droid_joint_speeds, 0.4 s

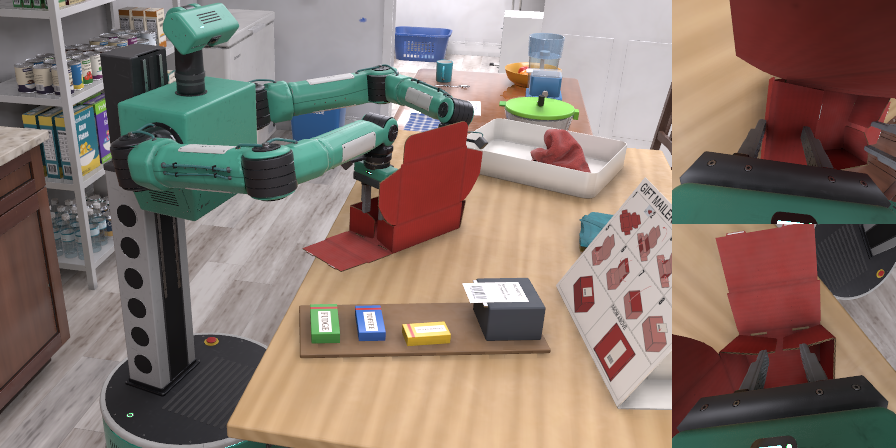R joints 100 13 -93 93 -80 89 13, 543 39 79, -1 0 -100, -92 39 1, 46. L joints 97 46 -94 87 112 -79 13, 651 224 80, -2 -36 -93, -44 -83 33, 52. Torso joints 523. Base. Camera 1169 -1548 838, -38 82 -42, 91 42 1

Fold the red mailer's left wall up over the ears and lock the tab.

[0.00, 0.00, 0.00, 0.00, 0.00, 0.00, 0.00, 0.58, 0.07, -0.01, -0.10, 0.24, -0.34, 0.11, 0.25, 0.59, 0.000, 0.000, 0.000, 0.000]
